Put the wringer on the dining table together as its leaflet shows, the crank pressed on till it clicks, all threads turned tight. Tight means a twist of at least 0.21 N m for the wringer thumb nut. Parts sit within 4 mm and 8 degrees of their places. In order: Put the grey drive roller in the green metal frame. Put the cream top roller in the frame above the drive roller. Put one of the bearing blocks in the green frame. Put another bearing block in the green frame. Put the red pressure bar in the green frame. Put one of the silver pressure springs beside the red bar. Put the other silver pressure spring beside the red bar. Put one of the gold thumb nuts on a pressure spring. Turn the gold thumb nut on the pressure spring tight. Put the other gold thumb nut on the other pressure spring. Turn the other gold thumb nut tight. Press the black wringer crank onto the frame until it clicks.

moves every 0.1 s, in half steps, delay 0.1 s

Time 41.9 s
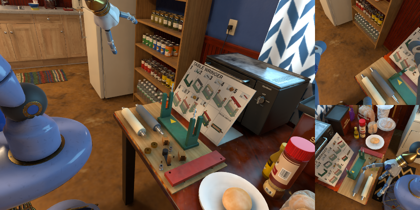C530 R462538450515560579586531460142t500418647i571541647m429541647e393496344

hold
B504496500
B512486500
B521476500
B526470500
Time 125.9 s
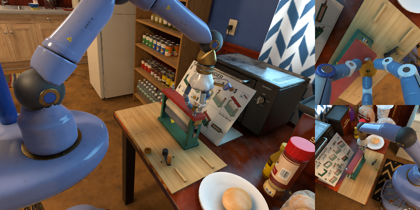C530 R545595411499600500414499449023t500481646i517510646m483509646e472498400

R500500500500520500500t500499500i501500500m499500500
R500502500498460501500t500499500i501501500m499501500
R498500501498410501500t500498500i501501500m499501500
R500500500500390500500t500498500i502501500m498501500
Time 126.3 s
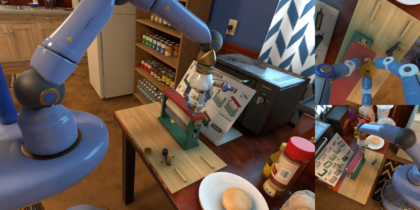C530 R544595411499600499416498445027t500479647i519511646m481510647e472498402

R499498498502388499500t500497500i502501500m498502500
R500498500502388499500m498501500
R500498500500388500500m498501500
R500500500500386500500t500499500m499501500
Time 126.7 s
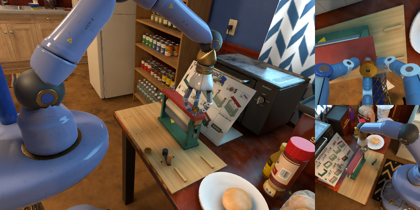C530 R544595411499600499488499401032t500476647i521512647m479512647e473496396

R499500498500388500500
R499498498500386500500
R500498500500388500500
R502500499500388500500
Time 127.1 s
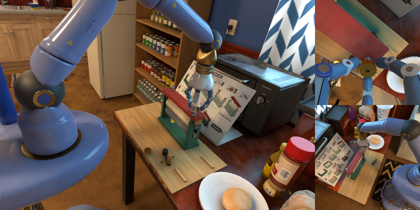C530 R544595411499600499560500420033t500475647i521512647m479512647e475495390

R502500499500388500500
R500500500500386500500
R500500500501388502500
R500500500501388502500
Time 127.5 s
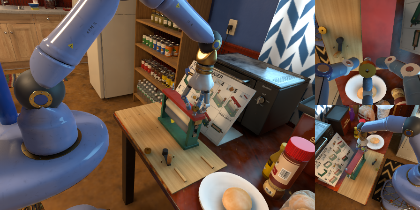C530 R544595411500600499600500506033t500475647i521512647m479512647e477494385

R499500498500388500500
R499498498500386500500
R500498500500388500500
R500500500500388500500
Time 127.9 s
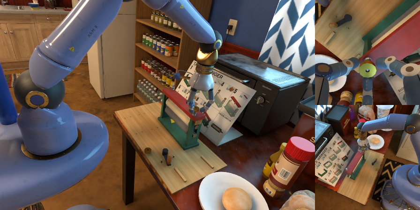C530 R544595411499600499560501580034t500475647i521512647m479512647e480494380

R500500500500386500500
R500500500500386500500
R500500500500386500500
R500500500500386500500
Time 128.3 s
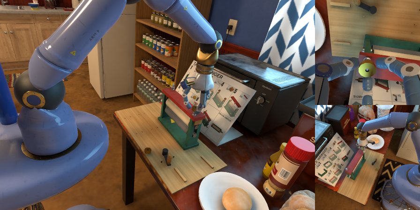C530 R544595412499600500477500597034t500475647i521512647m479512647e482495374

R500500500500388500500
R500500500500388500500
R500500500500388500500
R500500500500386500500
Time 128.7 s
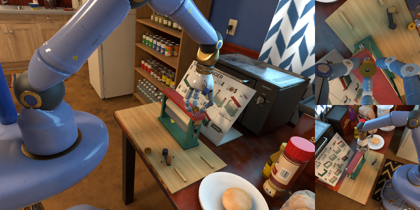C530 R544595412499600500417499556034t500475647i521512647m479512647e485496369

R500500500500388500500
R500500500500386500500
R498498501500398500500t500503500i498498500m503498500
R499500498502440499500t500505500i496497500m505497500
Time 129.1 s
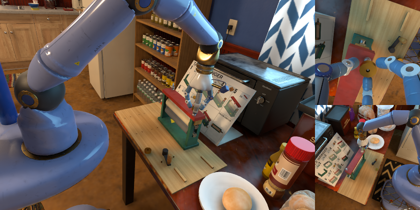C530 R544595412499600499407499462033t500475647i521512647m479512647e488499364

R500500500502484499500t500505500
Rt500505500i495498500m502499500
Rt500501499i499500499m502499499
Rt500505497i492496496m508495496
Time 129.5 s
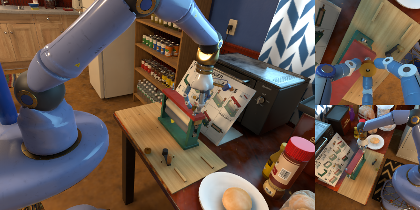C530 R544595412499600500415499448026t500480647i518511647m482511647e489500362

Rt500510495i486492493m514491493
R500500500500508500500t500513494i483490491m517490491
R500498500500548500500
R499498498500592500500
R499498498500610500500
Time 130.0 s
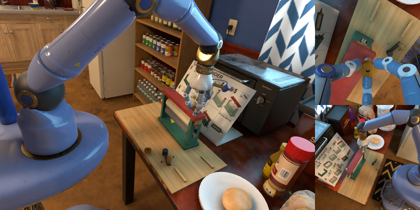C530 R544595412499600500408499462023t500481646i518509646m483510646e488499363

R500498500500612500500
R500498500500614500500
R499498498498612501500
R499498498498612501500
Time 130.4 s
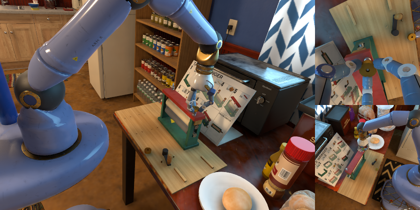C530 R545595412499600500411499545023t500481646i518509646m483509646e485496368

R498498501500612500500
R498498501500612500500
R498498501500612500500
R498498501500610500500
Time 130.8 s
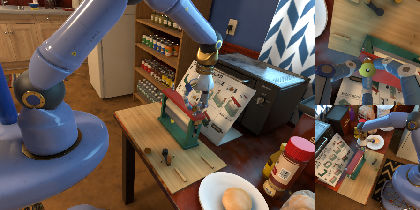C530 R545595411499600500466500594023t500481646i518509646m483509646e482495374

R498498501500614500500
R498498501500612500500
R498498501500610500500
R498498501500612500500
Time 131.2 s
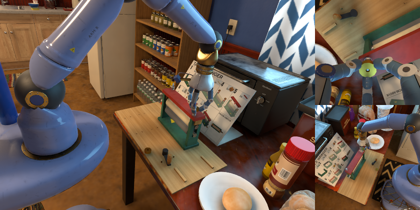C530 R545595411499600499558501581023t500481646i518509646m483509646e480494379

R499498503502612499500
R499500503502614499500
R501498502500612500500
R501498502500610500500
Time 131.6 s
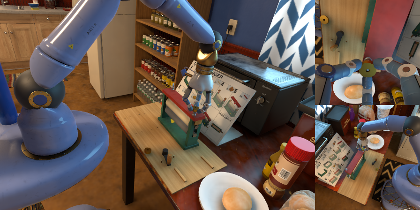C530 R544595411499600500600501507023t500481646i518509646m483509646e478494384

R501500502500610500500
R501498502500612500500
R501498502500612500500
R501500502500610500500
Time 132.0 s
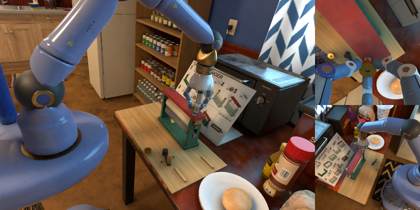C530 R544595411499600499570500429023t500481646i517509646m483509646e476495390

R500498500500612500500
R502498499499612498500
R502500499499612498500
R502500499500614500500
